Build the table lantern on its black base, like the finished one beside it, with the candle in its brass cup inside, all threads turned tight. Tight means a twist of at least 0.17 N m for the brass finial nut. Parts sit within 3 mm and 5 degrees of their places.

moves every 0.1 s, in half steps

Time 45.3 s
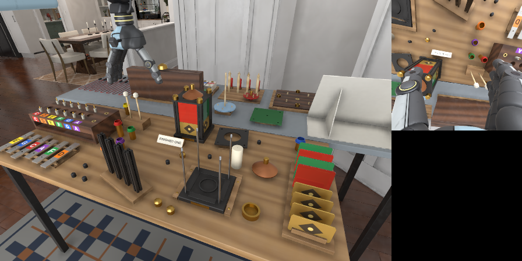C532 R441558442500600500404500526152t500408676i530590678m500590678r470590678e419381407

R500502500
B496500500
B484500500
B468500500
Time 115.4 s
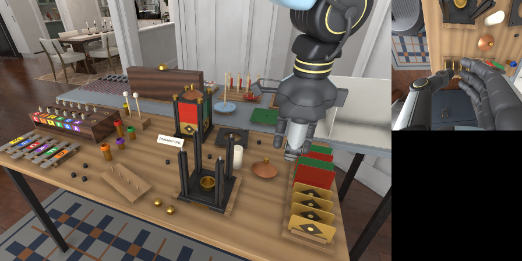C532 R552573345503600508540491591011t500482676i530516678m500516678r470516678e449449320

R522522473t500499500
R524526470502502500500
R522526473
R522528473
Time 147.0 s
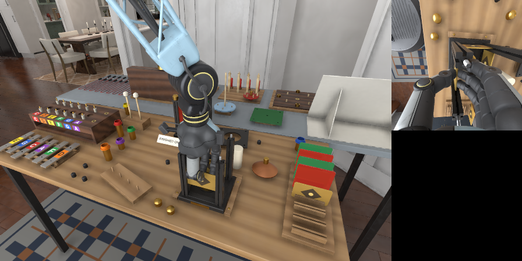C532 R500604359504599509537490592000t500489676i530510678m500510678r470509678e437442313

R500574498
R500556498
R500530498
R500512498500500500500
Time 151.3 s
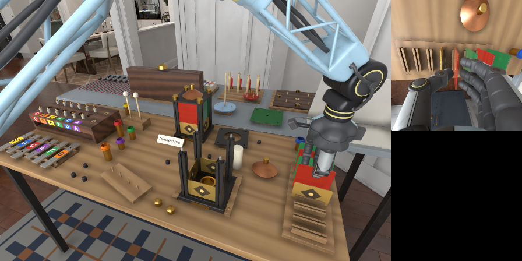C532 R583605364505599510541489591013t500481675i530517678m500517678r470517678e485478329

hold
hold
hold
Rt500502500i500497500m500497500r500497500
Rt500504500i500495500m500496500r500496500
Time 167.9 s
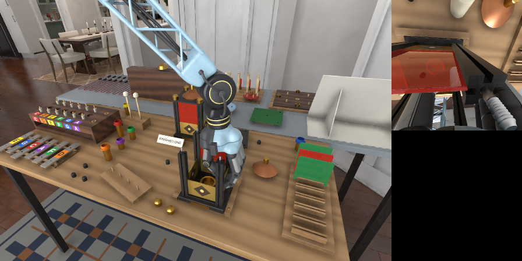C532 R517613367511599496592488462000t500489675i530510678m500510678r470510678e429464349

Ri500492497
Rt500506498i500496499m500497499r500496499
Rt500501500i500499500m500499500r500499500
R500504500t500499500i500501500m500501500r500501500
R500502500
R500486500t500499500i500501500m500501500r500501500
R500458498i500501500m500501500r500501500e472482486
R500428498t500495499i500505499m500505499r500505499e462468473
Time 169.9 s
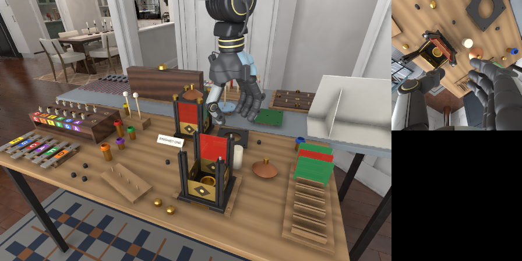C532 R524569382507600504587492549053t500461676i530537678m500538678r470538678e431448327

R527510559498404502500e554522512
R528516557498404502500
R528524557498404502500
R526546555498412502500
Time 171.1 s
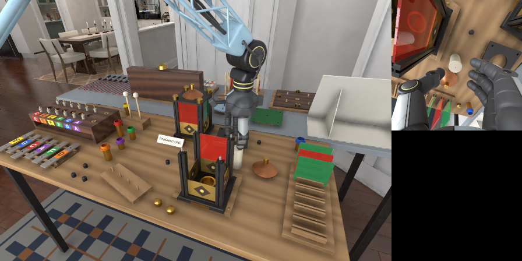C532 R533601401500600503500497600054t500460676i530537678m500538678r470538678e455468342

R500500498
hold
hold
hold
R502520500
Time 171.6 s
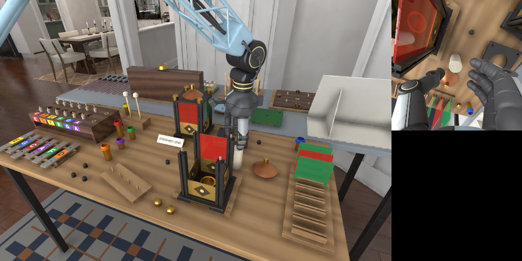C532 R533601400500600504501496600054t500460676i530537678m500538678r470538678e455467342

R504540497
R504556497
R502556498
R500550500
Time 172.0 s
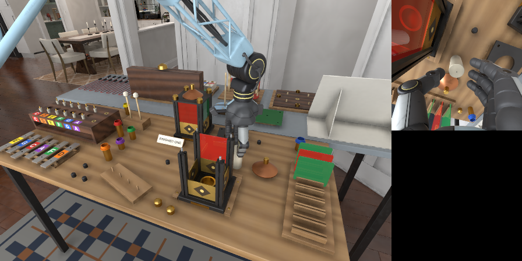C532 R533610400500600503501497600054t500460676i530537678m500538678r470538678e458471344

R498544500
R500526500
hold
hold
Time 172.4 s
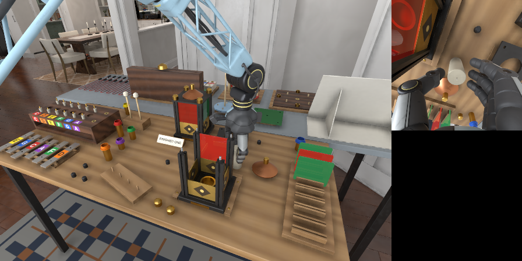C532 R533616400500600504501496600054t500460676i530537678m500538678r470538678e460474346

hold
Rt500502500i500498500m500498500r500498500
Rt500505500i500495500m500495500r500495500
Rt500509500i500491500m500491500r500492500
Rt500511500i500490500m500490500r500490500
Rt500504500i500498500m500498500r500498500
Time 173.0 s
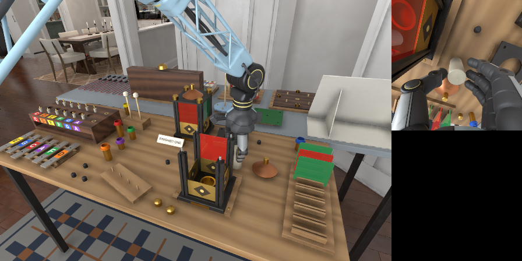C532 R533616400500600504501496600041t500466676i530531678m500531678r470532678e460474346

Rt500507498i500496499m500496499r500496499
Rt500517494i500492497m500491497r500492497
Rt500527489i500486496m500484495r500486496
Rm500483495
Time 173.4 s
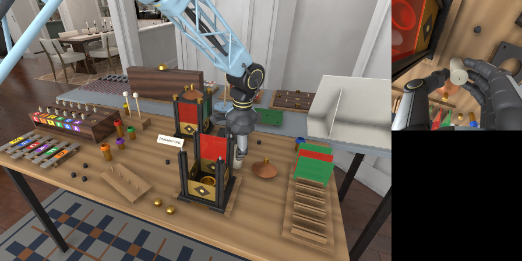C532 R533616400500600504501496600033t500474674i530523676m500531678r470524676e460474346

Rt500522491i500491498m500476493r500491498
Ri500493499m500470492r500494499
Rt500518493i500495499m500469491
Rt500517494i500497499
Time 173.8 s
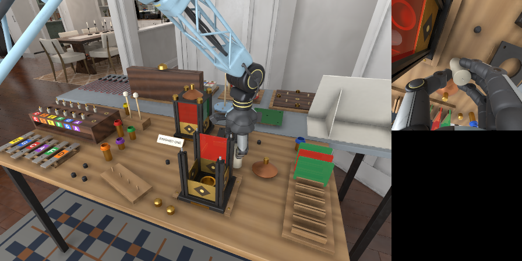C532 R533616400500600504501496600032t500479673i530514674m500535679r470512673e460474346

Rt500515495i500499500m500475494r500501501
R500486500t500513496i500501500m500478494r500503501
R500456500t500511497i500502501m500479495r500504502
R500416500t500508498i500502501m500480496r500504502
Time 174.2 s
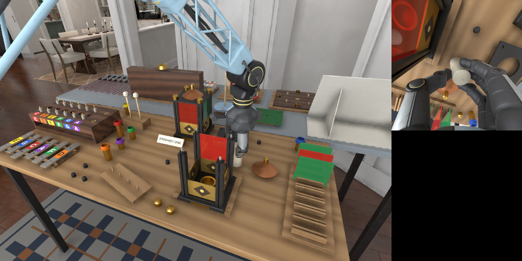C532 R533612400500600503501497600033t500478674i530514675m500535679r470514675e459472345

R500382500t500507498i500503501m500481496r500503501
R498364500t500506498m500483496r500503501e458444460
R498356502t500505499i500503501m500484496r500503501e458446460
R493356497500486500500t500503499i500503501m500485496r500503501e465446452
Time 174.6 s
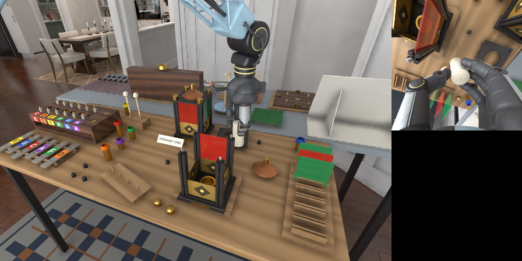C532 R533590400500600504501496600033t500476675i530517676m500533680r470517676e452462337

R488358488500458500500t500503499i500503501r500503501
R469376466500432500500
R441406442498414500500t500506498m500485496r500501500
R420442418498406500500t500509498i500499500m500484496r500499500
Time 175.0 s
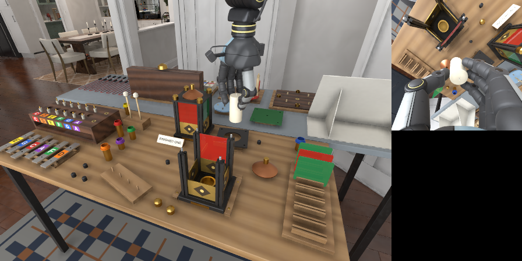C532 R527562394499600504462496592034t500473676i530520677m500531679r470520677e446449322

R406472406498400500500t500510497
R406504406498404502500t500512496i500498499m500483495r500497499
R413540415498416502500t500511497
R436572436498440502500t500510497i500499500m500485496r500499500
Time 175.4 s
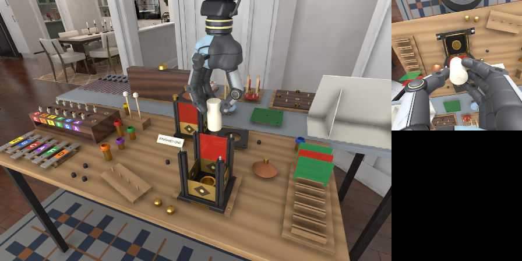C532 R511559378497600503417496556033t500474676i530518676m500530679r470519676e438438303

R467596466498468500500
R490606489t500509497
R500612500t500509498m500486497r500501500e529528550
R500610500t500508498i500501500e532530552
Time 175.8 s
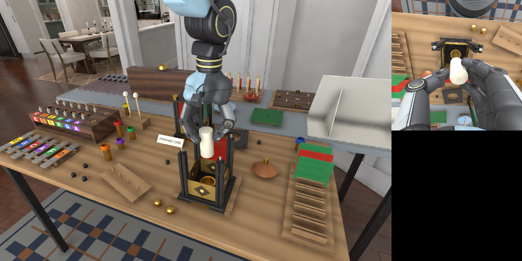C532 R505580372497600501407497538033t500474676i530518676m500531679r470518677e441441307

R498608500t500507498m500487497e534532552
R500600498r500501500e534530544
R502584498t500506498i500501500e529528536
R500556500r500501500
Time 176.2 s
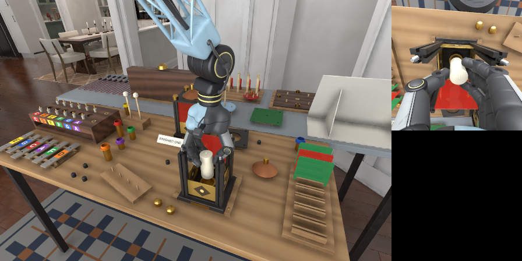C532 R505600372496600501408496538034t500473676i530519676m500531679r470519677e448448317

R498528500m500485496
hold
Rt500509498i500499500r500499500
Rt500510497m500485496
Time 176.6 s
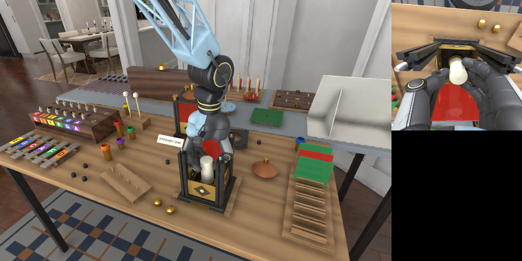C532 R505604372497600501408497538034t500473676i530519676m500530679r470519677e450449319

hold
R502504502501500504500m500486496
R505508503501500506500t500509498m500487496
R506512501t500508498i500501500
R504512499r500501500
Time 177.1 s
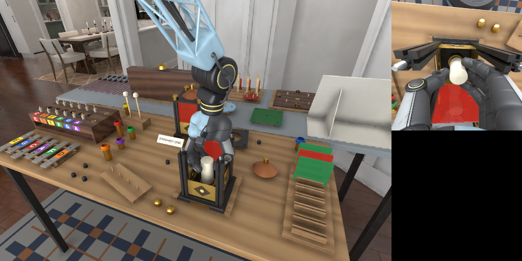C532 R506605372494600501408494538034t500473676i530518676m500530679r470519677e452450319

R500512500t500507498
R500512500m500488496
R500514500m500487496
R500514500m500486496
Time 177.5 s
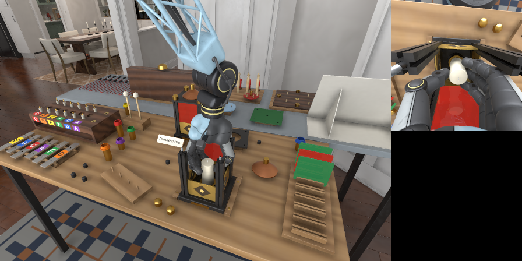C532 R506607372494600502408494538034t500473676i530519676m500530679r470520677e453451320

R500514500t500508498
R500514500m500485496r500499500
R500510500t500509497
hold
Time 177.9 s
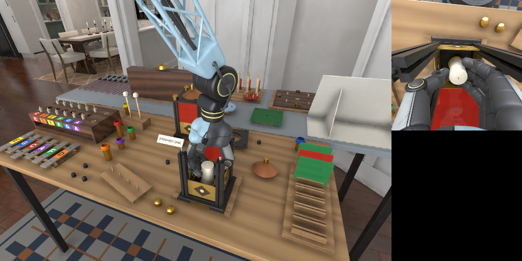C532 R506609372494600502408494538034t500473676i530519676m500530679r470519677e454452322

R500502500
Rt500508498m500486496
hold
Rt500506498m500490497
Rt500502499m500497499
R500500500t500499500m500501500
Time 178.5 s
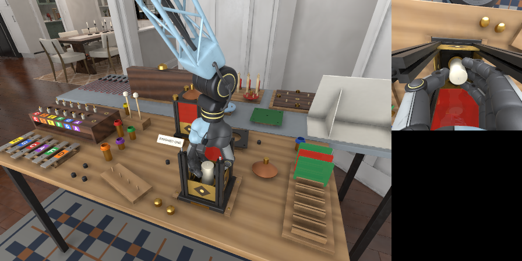C532 R506609372494600502408494538035t500472676i530519676m500531679r470519677e454452322

R500498500i500501500r500501500
R500490500t500499500i500502500r500502500
R500462500t500499500i500502500m500501500
R500430500t500497500i500504500m500503500r500504500
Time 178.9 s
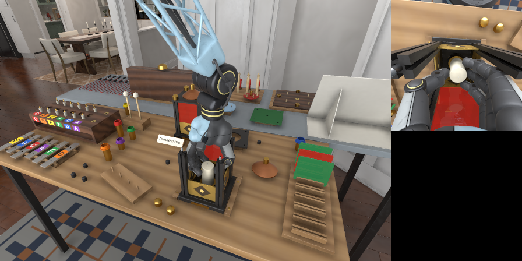C532 R506606372494600502408494538038t500471676i530521676m500532679r470520677e453451320

R498396500t500493500i500509501m500507500r500510501
R498382500t500491499i500513501m500507499r500513501
R500386500t500494499m500504499r500511501
R500410498i500507501m500500499
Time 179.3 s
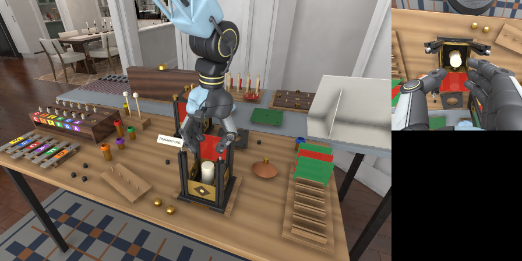C532 R505587372495600502408494538051t500464676i530531677m500538679r470531678e444442309

R502450500m500498500
Rm500497500
hold
R500504498
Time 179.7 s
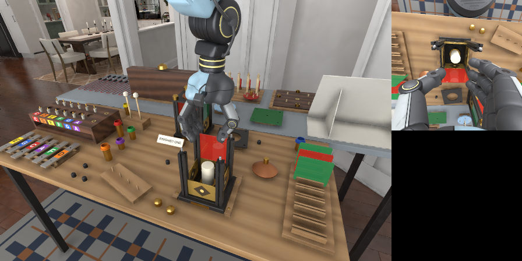C532 R506578372494600502408494538050t500462676i530535678m500536678r470535678e442441306

Ri500499500
R510488499500506500500t500503500i500496500m500496500r500497500
R528468500500516500500t500507500i500493500m500493500r500493500
R563460501500532502500t500510500i500490500m500490500r500490500e507504505
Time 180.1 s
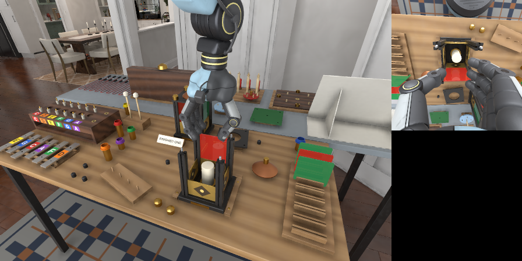C532 R507576372494600502409494540047t500464676i530533678m500534678r470533678e442440306

R597468500500548502500t500512500i500489500m500489500r500489500e525516523
R626486502502562502500t500512500i500489500m500489500r500489500
R639500500502570502500t500506500i500495500m500495500r500495500
R641512498502578500500t500505500i500495500m500495500r500495500
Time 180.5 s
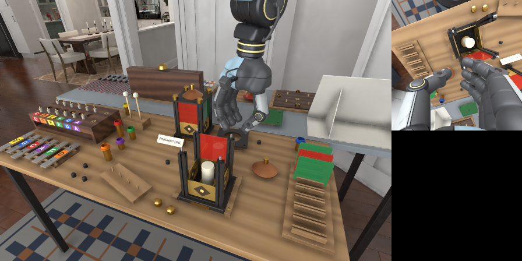C532 R530570372494600505433492574020t500477676i530520678m500521678r470520678e450445312

R639522500502582500500t500503499i500498499m500498499r500498499
R635530501502584500500t500511496i500493498m500493498r500494498
R637534499504582497500t500502500i500499500m500498500r500499500
R635544499504580497500t500505498i500497499m500497499r500498499e566570551
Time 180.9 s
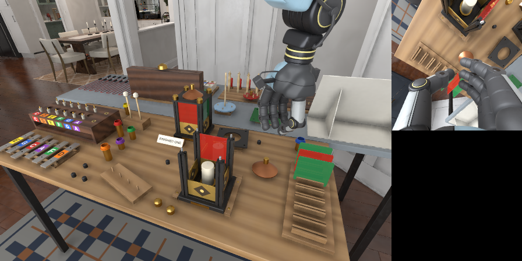C532 R558575372497600508483492598008t500484674i530515677m500516677r470516677e465457322

R631550500504578497500t500497502i500502501m500501501r500501501
R619562501504570497500t500502500i500499500m500499500r500499500
R605572501501558496500t500508497i500496499m500496499r500496499
R573574500501542496500t500499500i500500501m500500501r500501500
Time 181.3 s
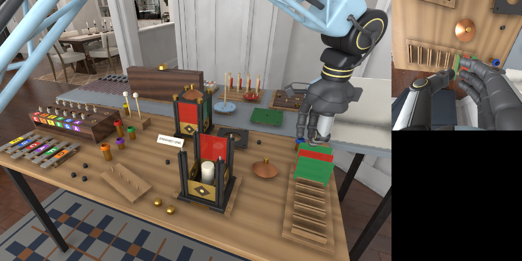C532 R582586372502600509531490595006t500485674i530514677m500515677r470515677e479474331

R538568501502524498500t500495502i500503501m500502501r500502501
R512546500502512498500t500494503
R500522500i500502500
hold
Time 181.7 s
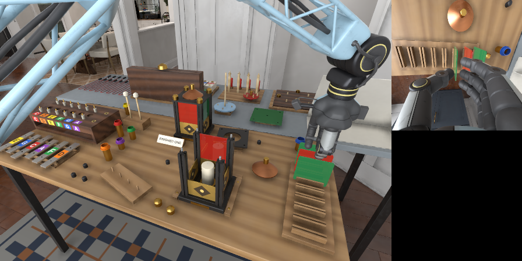C532 R587595372504599509542490590011t500482676i530517678m500517678r470517678e483480334

hold
R500502500
R500508502
R502526502
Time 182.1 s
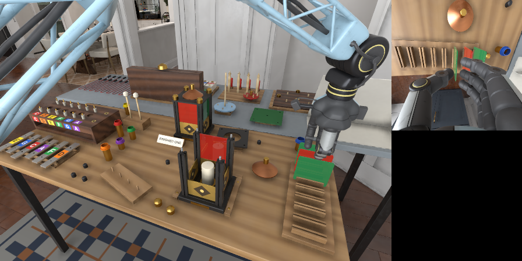C532 R587596372505599509542490590012t500481676i530517678m500517678r470517678e483480334

R504544501500498500500
R504552499
R502544500
R498528498e501510508
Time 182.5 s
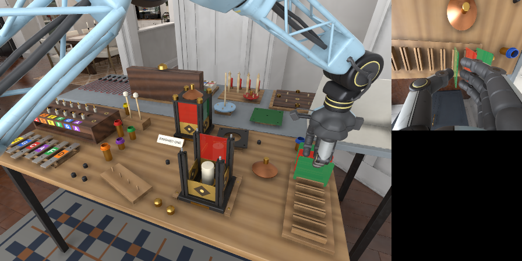C532 R588603372504599509541490591012t500481676i530517678m500517678r470517678e486484335

hold
hold
hold
Rt500501500m500499500
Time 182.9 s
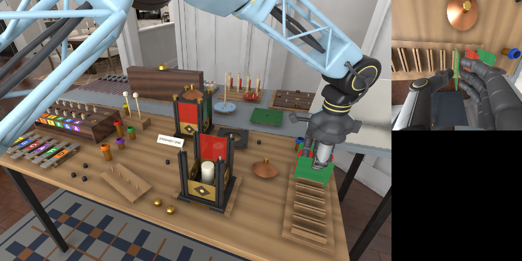C532 R587606372504599509541490591012t500481676i530517678m500517678r470517678e485485336

Rt500504500i500496500m500496500r500497500
Rt500505500i500495500m500495500r500496500
Rt500505500i500495500m500495500r500495500
Rt500505500i500495500m500494500r500495500
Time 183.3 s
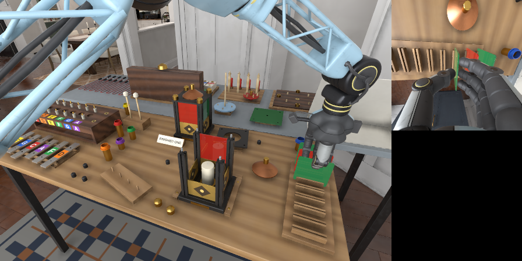C532 R587606372504599509541490591004t500485676i530513678m500512678r470513678e485485336

Rt500505500i500495500m500494500r500495500
Rt500501500i500495500m500499500r500495500
Rt500506497i500497499m500496498r500498499
Rt500517491i500492496m500491495r500493496
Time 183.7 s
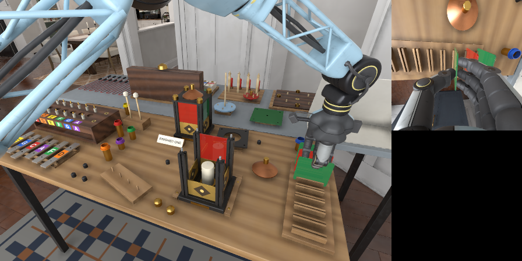C532 R587606372504599509541490591000t500487676i530510678m500509678r470510678e485485336

Rt500527485i500487493m500485493r500488494
Rt500528484i500486493m500485493r500487494
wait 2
R500468500m500485493
R498432500
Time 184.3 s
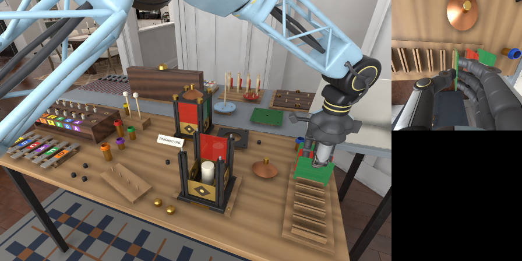C532 R587606372504599509541490591000t500489675i530509678m500509678r470509677e485484335

R486392502
R468376503500502500500
R444368504500512500500e425420482
R422374503500526500500e407418487
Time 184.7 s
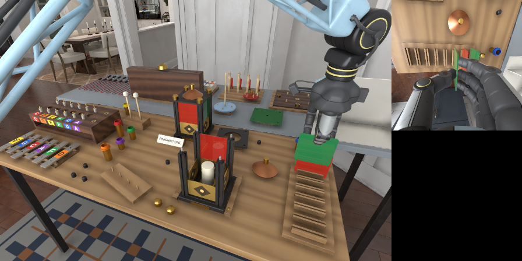C532 R582581373505599510544489589000t500489675i530509678m500509678r470509677e475471331

R402392506500542502500e392420491
R392408507500552502500
R388428506498556502500
R388442506498558502500
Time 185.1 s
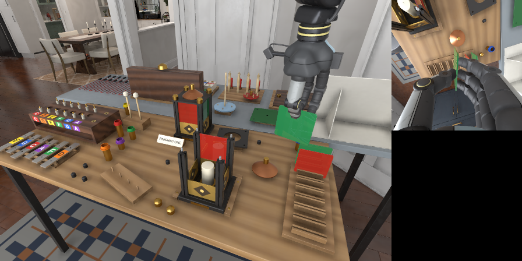C532 R562561374508599508570488571000t500489675i530509677m500509678r470509677e453456329

R392456507498558502500
R396466507498556502500
R398472504498554502500
R398478506498554502500e423466471
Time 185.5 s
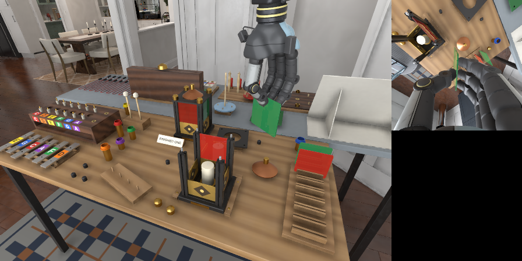C532 R541553375510599505591488539000t500489675i530509677m500509678r470509677e434447325

R398484506498552502500e430468465
R398490506498552502500
R398496506498550500500e438474464
R394500507498548500500e447474455
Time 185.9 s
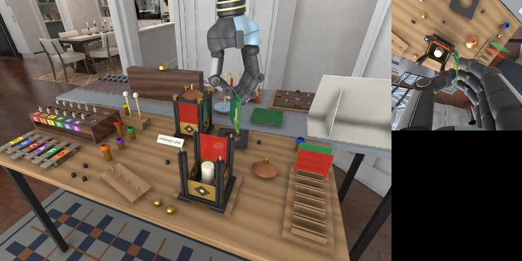C532 R521550376511599501599489504000t500489675i530509677m500509678r470509677e421441318

R394504505498548502500e451476456
R390520506498548502500
R384540506498546502500
R406554505500536500500
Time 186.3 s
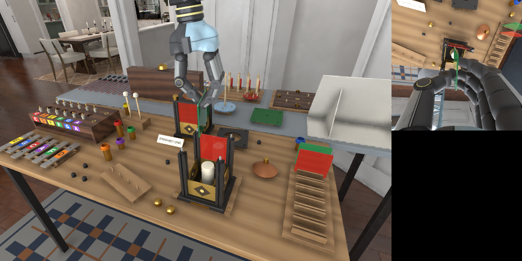C532 R499553377511599497595489472000t500489675i530509677m500509678r470509677e411438311

R448560501500522500500
R486548500500510502500
hold
R500504500
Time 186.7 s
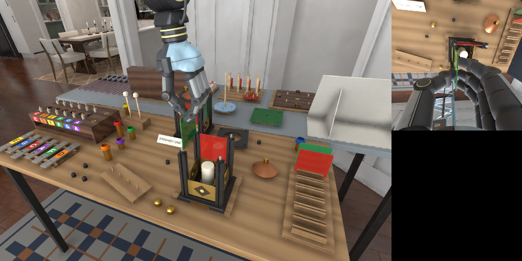C532 R492562377510599496592489462000t500489675i530509677m500509678r470509677e408439313

R500500498500500500500
hold
hold
R502502500
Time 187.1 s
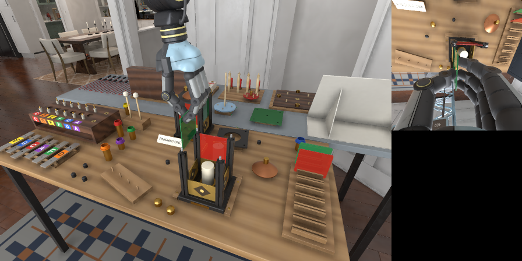C532 R492562377510599496592489462000t500489675i530509677m500509678r470509677e408439313

R503504504
R501506504
R500508502
R500510500
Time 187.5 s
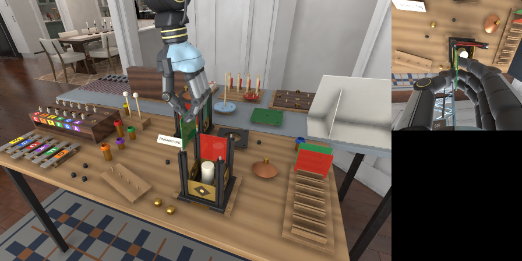C532 R492563377510599496592489462000t500489675i530509677m500509678r470509677e408439314

R500512500
R500514502
hold
hold
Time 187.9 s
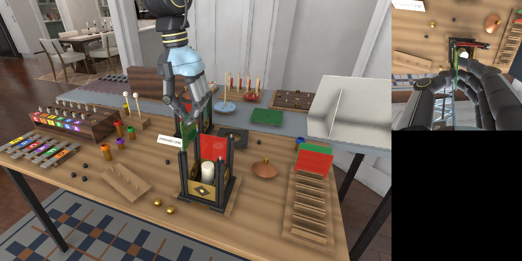C532 R492565378510599496592489462000t500489675i530509677m500509678r470509677e408440315

hold
R500506498
R500534500t500522489i500488495m500487495r500489495
R500564500t500519491i500490496m500489496r500490496
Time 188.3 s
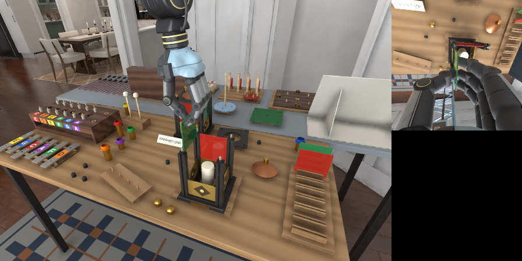C532 R492567378510599496592489462000t500489675i530509678m500509678r470509677e408440316

R500590500t500517492i500491496m500490496r500492496
R500596500t500516493i500492496m500491496r500493497
R500586498t500515493
R500566498t500514494i500493497m500492497r500493497
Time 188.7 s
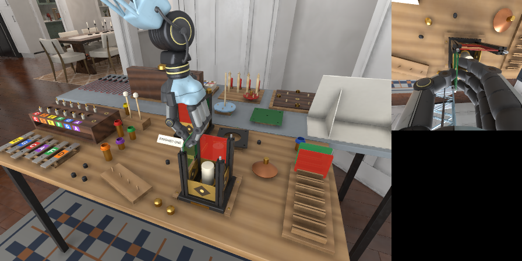C532 R492585378510599495592489462000t500488675i530509678m500509678r470510677e411446327

R500536498
R500514498t500513494r500494497
Rm500493497
R500506500r500494498
hold
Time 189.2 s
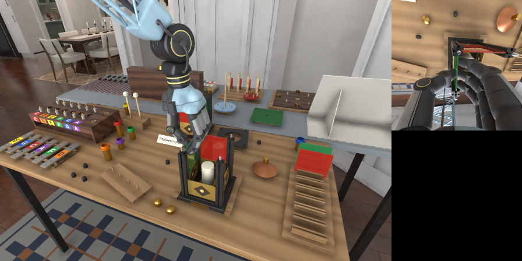C532 R492589377510599496592489462000t500489675i530509678m500509678r470510677e412447329

Rt500506498i500497499m500496499r500497499
R500504500t500499500i500499500m500499500r500499500
R500502500i500501500m500501500r500501500
hold
R500502500t500499500i500501500m500501500r500501500
R500500500i500501500m500501500r500501500
R500484500t500495500i500505500m500505500r500505500
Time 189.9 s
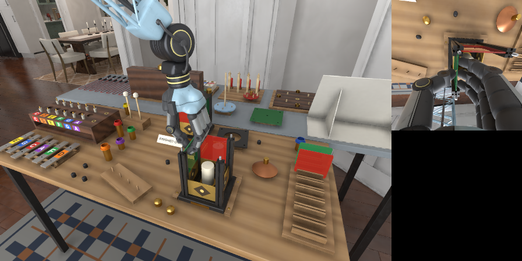C532 R492588378510599496592489462002t500486676i530511678m500512678r470512678e412447329

R500456500t500494500i500505500m500506500r500506500
R512430500500494500500i500505500
R533418501500486500500t500498500r500502500
R565430503500476500500e516492482
